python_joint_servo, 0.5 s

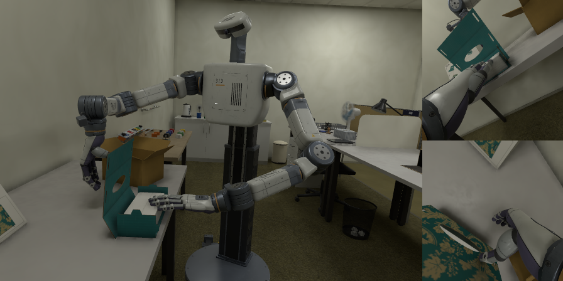R joints 67 32 -66 67 71 -93 91, 623 -200 113, -32 55 -77, 39 -67 -64, 88, tips 16 -4 123, 21 98 125, 4 98 125, -12 99 122, -28 99 105. L joints 33 30 -61 78 122 -22 -84, 553 10 -21, 25 -50 -83, -36 74 -56, 30, tips 56 -104 75, 27 -145 96, 4 -153 100, -18 -145 96, -40 -123 85. Torso joints 726. Base. Camera 1224 421 394, -90 -40 -18, -42 91 5
right.servo_j([1.176, 0.563, -1.147, 1.173, 1.233, -1.621, 1.580])
right.gripper.move(0.088)
right.move_thumb(0.016, -0.004, 0.123)
right.move_index(0.021, 0.098, 0.125)
right.move_middle(0.004, 0.098, 0.125)
right.move_ring(-0.012, 0.099, 0.122)
right.move_little(-0.028, 0.099, 0.105)
left.servo_j([0.570, 0.528, -1.065, 1.360, 2.123, -0.387, -1.466])
left.gripper.move(0.030)
left.move_thumb(0.056, -0.104, 0.075)
left.move_index(0.027, -0.145, 0.096)
left.move_middle(0.004, -0.153, 0.100)
left.move_ring(-0.018, -0.145, 0.096)
left.move_little(-0.040, -0.123, 0.085)
torso.move(0.726)
base.move(0.000, 0.000, 0.000)

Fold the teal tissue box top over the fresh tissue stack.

right.servo_j([1.061, 0.521, -1.113, 1.192, 1.286, -1.559, 1.617])
right.gripper.move(0.087)
right.move_thumb(0.019, -0.004, 0.124)
left.servo_j([0.601, 0.532, -1.115, 1.347, 2.099, -0.373, -1.415])
left.gripper.move(0.015)
left.move_thumb(0.055, -0.104, 0.075)
left.move_index(0.026, -0.138, 0.103)
left.move_middle(0.004, -0.150, 0.103)
left.move_ring(-0.017, -0.139, 0.103)
